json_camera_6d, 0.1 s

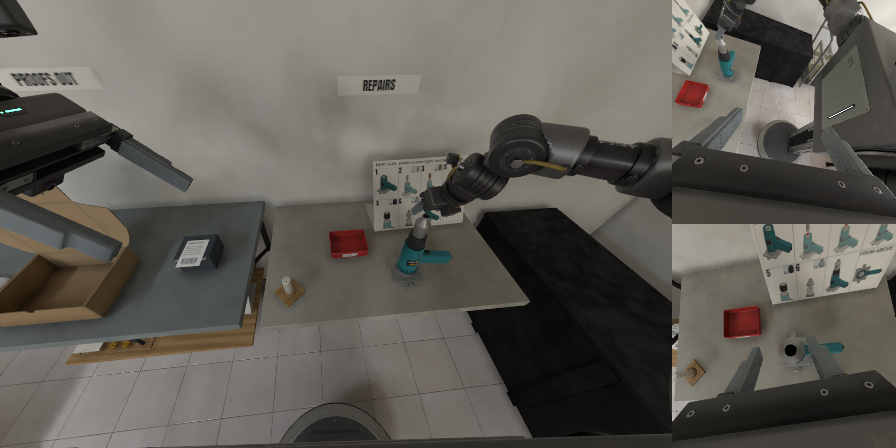R 261 -44 643, -11 24 97, 98 -15 15, 63. L -195 -18 232, 74 53 41, 1 60 -80, 110. Base. Camera 1494, 0 -71 -71
{"right": {"position": [0.261, -0.044, 0.643], "rotation": [-0.182, -0.959, 0.216, 0.977, -0.152, 0.147], "gripper": 0.063}, "left": {"position": [-0.195, -0.018, 0.232], "rotation": [0.671, -0.595, -0.443, 0.011, 0.605, -0.796], "gripper": 0.110}, "base": [0.000, 0.000, 0.000]}

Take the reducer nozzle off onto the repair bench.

{"right": {"position": [0.265, -0.022, 0.668], "rotation": [-0.181, -0.960, 0.216, 0.977, -0.151, 0.148], "gripper": 0.063}, "left": {"position": [-0.194, -0.019, 0.232], "rotation": [0.671, -0.595, -0.442, 0.011, 0.605, -0.796], "gripper": 0.110}, "base": [0.000, 0.000, 0.000]}
